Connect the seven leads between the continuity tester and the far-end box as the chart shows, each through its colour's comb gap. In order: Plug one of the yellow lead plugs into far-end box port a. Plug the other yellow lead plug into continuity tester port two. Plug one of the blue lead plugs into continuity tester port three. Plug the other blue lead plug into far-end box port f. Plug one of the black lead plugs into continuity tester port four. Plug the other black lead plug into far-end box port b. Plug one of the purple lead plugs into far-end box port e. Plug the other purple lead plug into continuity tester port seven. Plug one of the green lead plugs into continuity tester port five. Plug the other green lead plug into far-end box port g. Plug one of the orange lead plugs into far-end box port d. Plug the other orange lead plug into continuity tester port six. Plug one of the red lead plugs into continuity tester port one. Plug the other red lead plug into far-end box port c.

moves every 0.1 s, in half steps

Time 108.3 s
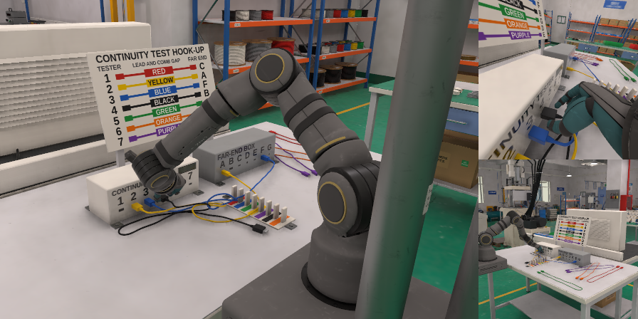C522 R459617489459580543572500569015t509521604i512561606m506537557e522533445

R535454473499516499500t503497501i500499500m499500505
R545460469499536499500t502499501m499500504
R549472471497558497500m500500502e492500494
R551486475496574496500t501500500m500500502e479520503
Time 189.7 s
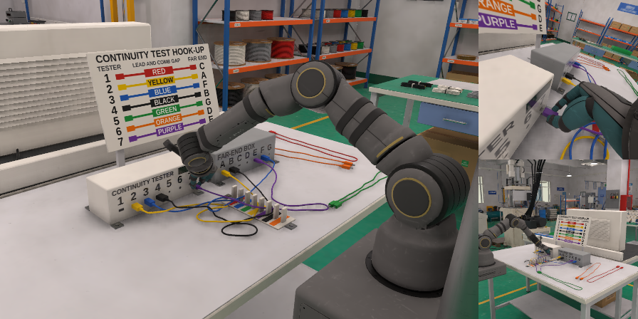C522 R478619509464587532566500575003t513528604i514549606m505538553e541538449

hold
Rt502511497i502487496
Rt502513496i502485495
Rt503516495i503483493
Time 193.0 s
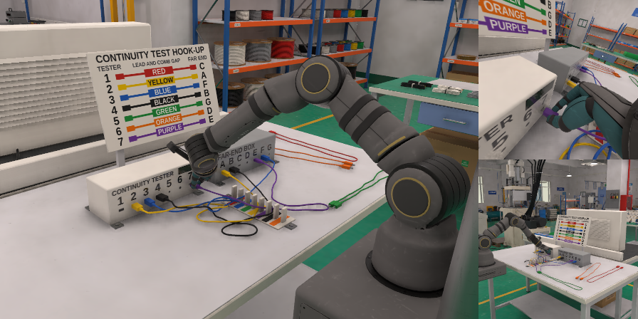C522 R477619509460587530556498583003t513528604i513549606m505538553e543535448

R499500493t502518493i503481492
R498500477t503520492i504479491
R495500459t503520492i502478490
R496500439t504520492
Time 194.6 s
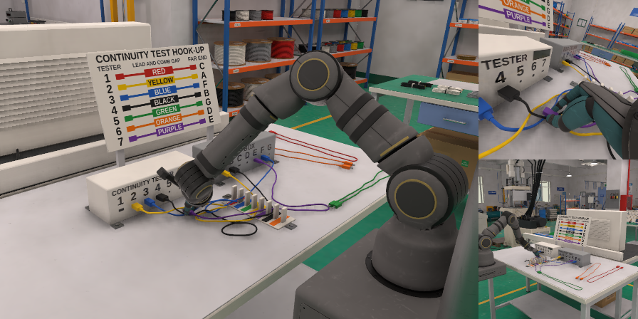C522 R476625483460586530556497583003t514528604i513549606m505538553e539532441

hold
hold
Rt499509498i502488496
hold
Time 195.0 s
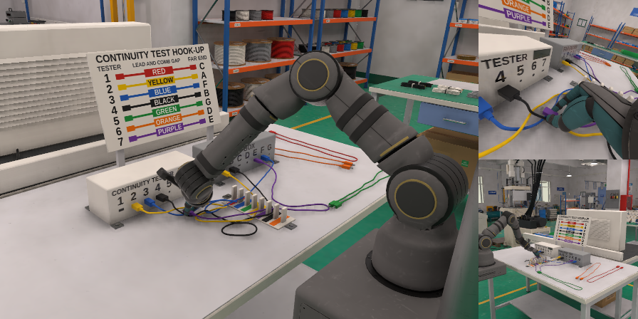C522 R476625483460586530556498583003t514528604i513549606m505538553e539533441

Rt499505499i501493497m500500502
Rt499499500i500501499m500500504
Rt499495500i500507499m500498507
Rt499494500i500507500m500499507
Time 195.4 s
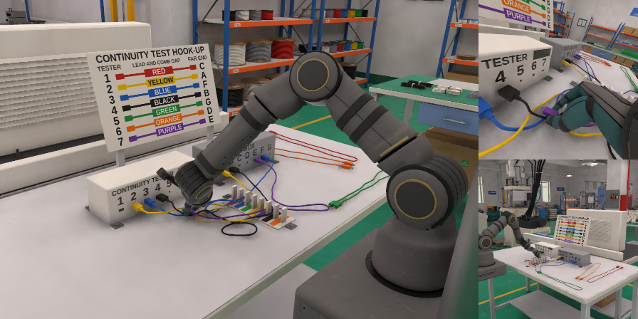C522 R476625483460587530556498583007t513526604i513553605m505536558e539533441

Ri499506500
Ri500502500
Rm500500502
R501496501m500500501
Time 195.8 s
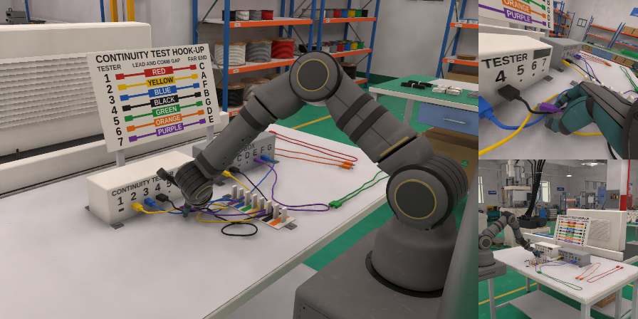C522 R476625483460587530556498583012t513522604i513556605m505537562e539533441

R503484500
R506468497i499500500
R515450492t500501500
R523440484
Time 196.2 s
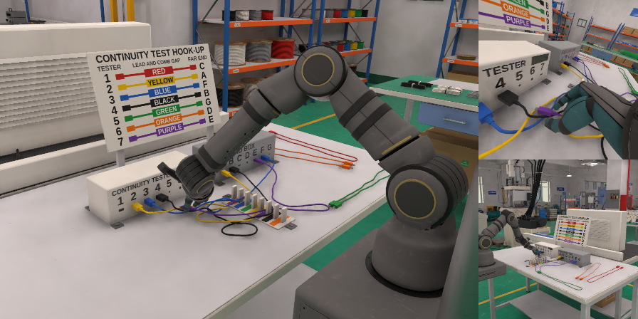C522 R477621483460586530556498583012t513522604i513556605m505536562e541530440

R526442484
R525454486
hold
hold
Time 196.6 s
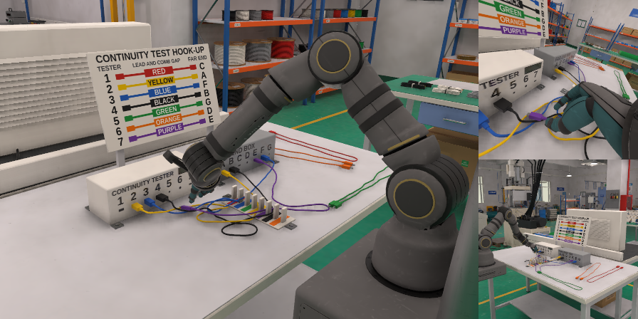C522 R480613480459586530556498583011t513523604i512556605m505536562e545524437

R503496500
hold
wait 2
R501498507499494499500
R501498513497488497500
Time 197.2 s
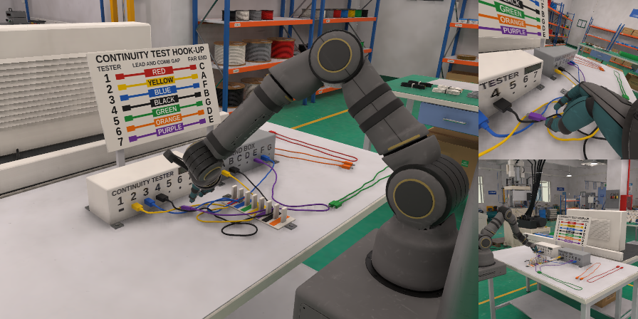C522 R481613480460587529555498583011t513523604i512556605m505536562e546523437

R502498520495478494500
R502498526492472491500
R500498524490472492500
R500498521492478494500
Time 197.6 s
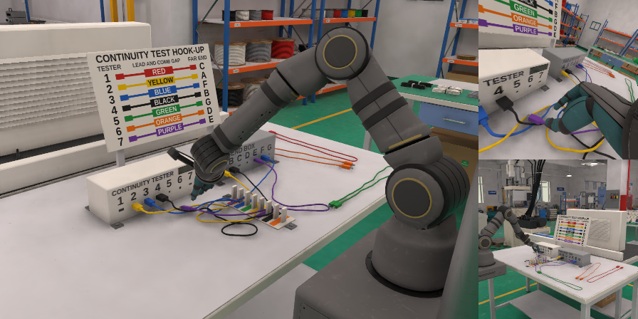C522 R481613483460589520543499590011t513523604i512556605m505536562e549522438

R501498513496486496500
hold
hold
hold
hold
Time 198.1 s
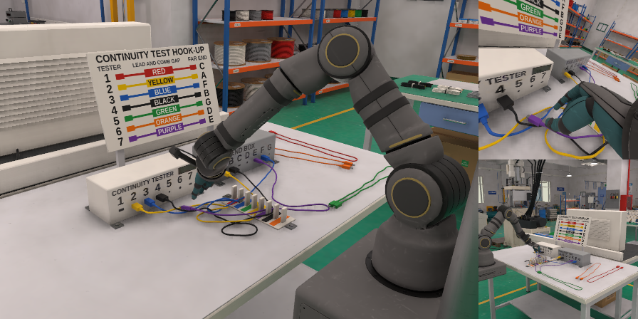C522 R481613484460590517539499592011t513523604i512556605m505536562e550521439

R491514505
R481530506499504501500
R470552511
R465564513499506501500
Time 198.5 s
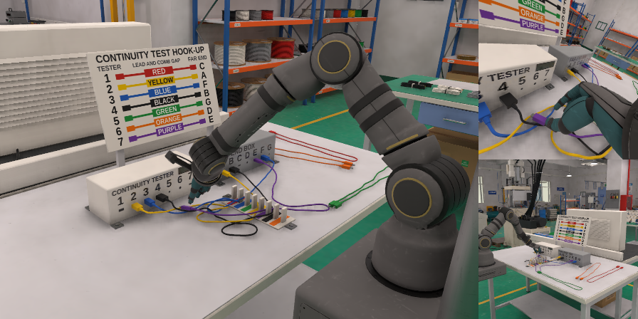C522 R478618485460590517541500591011t513523604i512556605m505536562e547524441

R473562509500504500500
R484552506
R494532503
hold
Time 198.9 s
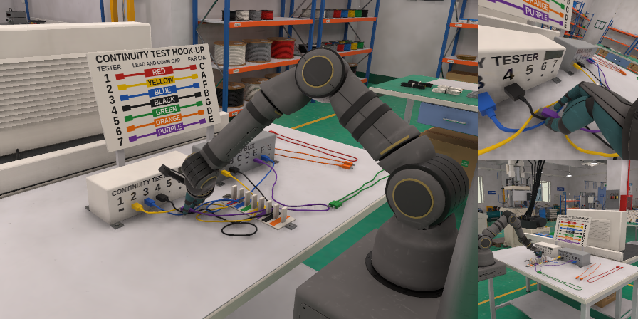C522 R475625486461590518542500591011t513523604i512556605m505536562e542531443

Rt500499500
hold
hold
Rt499498501
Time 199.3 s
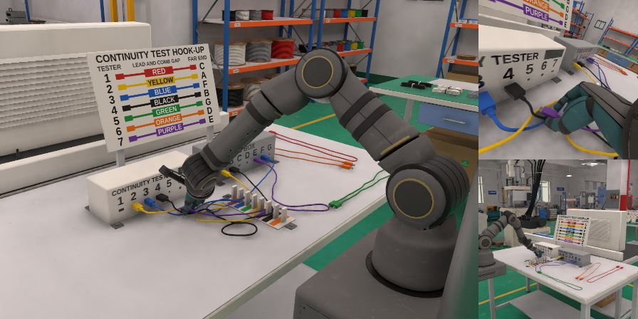C522 R475625486460590518542500591010t514524604i512556605m505536562e542532443

Rt499503500i500495500
hold
Rt499504500i501495500
Ri501495500
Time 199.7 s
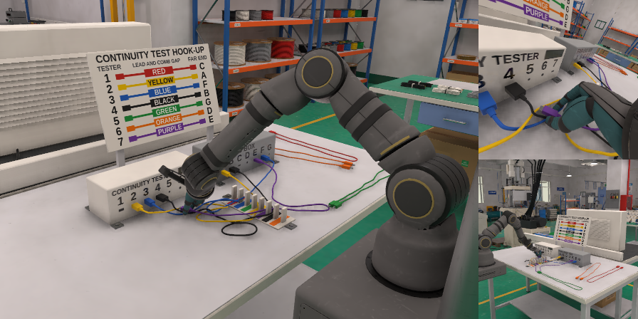C522 R475625486460590518542500591005t514526604i513552605m505536562e542532443

Rt499503500i501495500
Rt499504500i501495500
Rt499504499i500494498
Rt500513496i502486495m500500498
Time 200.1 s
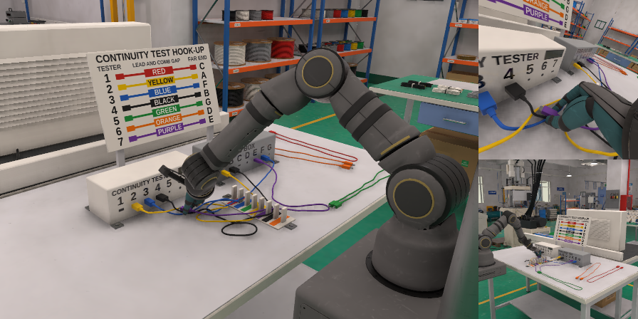C522 R475625486460590518542500591004t514526605i513549606m505537562e542532443

Rt501522492i504479490m500500497
Rt501523491i504478490
Rm500500497
hold
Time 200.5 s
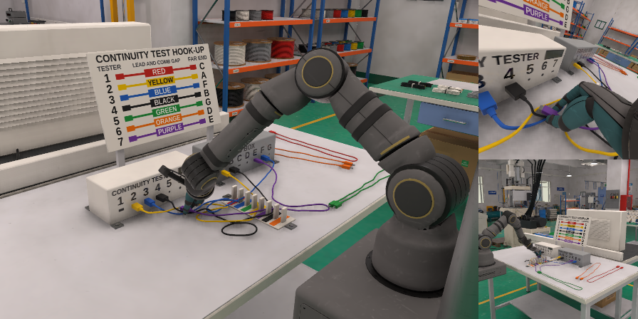C522 R475625486460590518542500591002t514528604i514547605m505537559e542532443

Rm500500497
hold
hold
R501486501m500500498
R501466501
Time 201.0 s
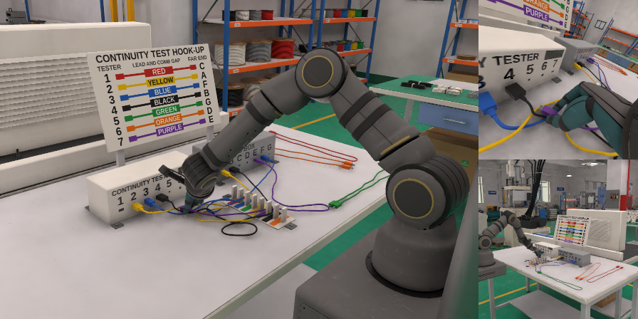C522 R475625486461590518542500591002t514528604i514547605m505537556e542532443

R503442503500502500500
R505424506500504500500m500500498
R520428519499516499500
R535442533496528496500
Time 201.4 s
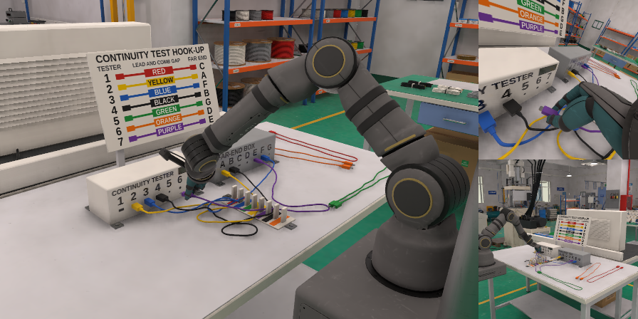C522 R476614488461590520545500589002t513528604i514547606m506537554e545527441

R553470549495544494500
R561496564493552493500
R547522569493548493500
R524540568495538494500
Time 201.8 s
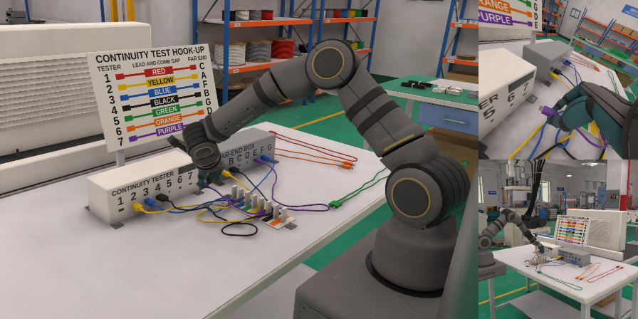C522 R485614497470592525566501575002t513528604i514547606m506537553e546528444

R500544554497524497500
R488540541
hold
R494512511
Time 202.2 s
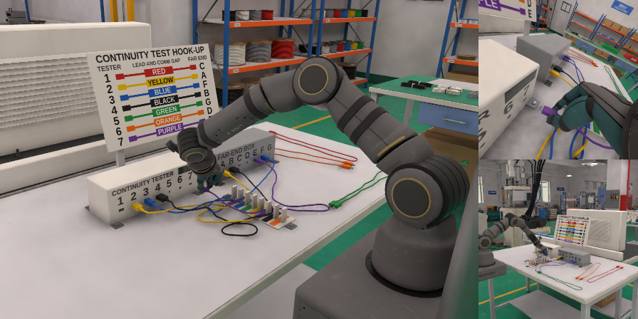C522 R484620503474593526572501569002t513528604i514547606m506537553e542536448

R498504504500500500500
hold
hold
hold
R491498508501502501500
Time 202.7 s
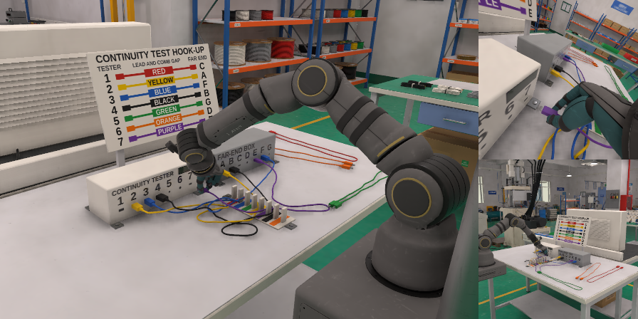C522 R483620504474593526572501569002t513528604i514547606m506537553e541537448

R484498515503504503500
R476500522504508504500
R473500524504508504500
R478500520
